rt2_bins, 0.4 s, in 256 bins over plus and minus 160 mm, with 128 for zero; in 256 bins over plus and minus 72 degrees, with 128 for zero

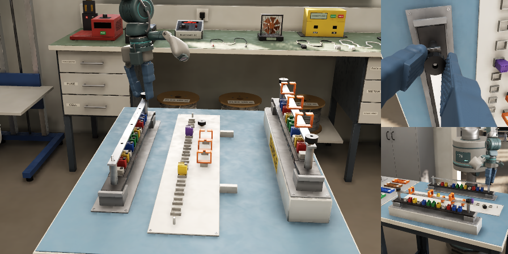R 457 372 106, 12 -3 -99, 97 -21 12, 22. Base. Camera 875 -800 504, -22 90 -38, 97 24 1

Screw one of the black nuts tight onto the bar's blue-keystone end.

0 128 128 128 128 128 128 163 128 128 128
